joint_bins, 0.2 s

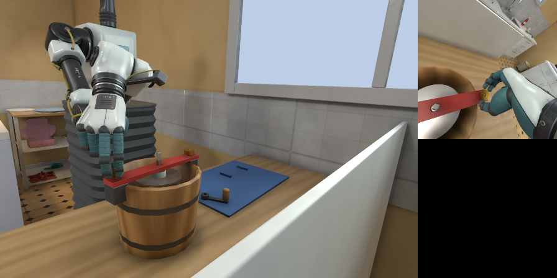R joints 37 3 86 -18 -92 29, 586 -307 205, -1 0 -100, 81 -59 -1, 31, tips 15 23 124, 24 69 125, 6 69 125, -10 41 59, -22 41 53. Torso joints 421. Base. Camera 986 -513 366, -62 75 -23, 76 65 4

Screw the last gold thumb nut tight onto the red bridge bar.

124 151 142 199 132 59 81 128 128 128 128 128 128 128 128 128 128 128 131 128 128 129 128 128 128 128
